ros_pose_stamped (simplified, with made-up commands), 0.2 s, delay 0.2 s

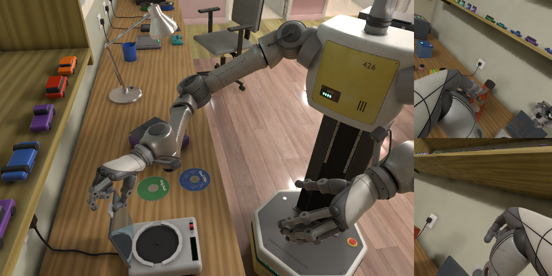R 870 -224 998, 70 16 -69, 71 -2 71, 32, tips 14 17 123, 17 83 124, 7 47 80, -11 44 72. L 627 123 1114, 28 -83 -48, -94 -34 4, 104, tips 9 10 133, 25 -112 135, 7 -113 135, -11 -113 131. Camera 1035 273 1600, -56 -54 -63, -70 71 1
right_pose: {position: {x: 0.8697, y: -0.2245, z: 0.9981}, orientation: {x: 0.636, y: 0.666, z: 0.327, w: 0.214}}
right_gripper: {position: 0.0319}
right_thumb: {thumb_x: 0.0141, thumb_y: 0.0169, thumb_z: 0.1226}
right_index: {index_x: 0.0165, index_y: 0.0829, index_z: 0.1243}
right_middle: {middle_x: 0.0068, middle_y: 0.0470, middle_z: 0.0801}
right_ring: {ring_x: -0.0108, ring_y: 0.0438, ring_z: 0.0716}
left_pose: {position: {x: 0.6272, y: 0.1227, z: 1.1136}, orientation: {x: 0.710, y: -0.484, z: 0.410, w: 0.307}}
left_gripper: {position: 0.1037}
left_thumb: {thumb_x: 0.0088, thumb_y: 0.0099, thumb_z: 0.1331}
left_index: {index_x: 0.0249, index_y: -0.1125, index_z: 0.1348}
left_middle: {middle_x: 0.0065, middle_y: -0.1125, middle_z: 0.1353}
left_ring: {ring_x: -0.0114, ring_y: -0.1132, ring_z: 0.1313}

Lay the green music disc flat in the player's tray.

right_pose: {position: {x: 0.8219, y: -0.2170, z: 0.9898}, orientation: {x: 0.660, y: 0.663, z: 0.299, w: 0.189}}
right_gripper: {position: 0.0302}
right_thumb: {thumb_x: 0.0141, thumb_y: 0.0188, thumb_z: 0.1231}
right_index: {index_x: 0.0165, index_y: 0.0831, index_z: 0.1243}
right_middle: {middle_x: 0.0068, middle_y: 0.0474, middle_z: 0.0806}
right_ring: {ring_x: -0.0107, ring_y: 0.0438, ring_z: 0.0717}
left_pose: {position: {x: 0.6276, y: 0.1221, z: 1.1138}, orientation: {x: 0.710, y: -0.484, z: 0.410, w: 0.307}}
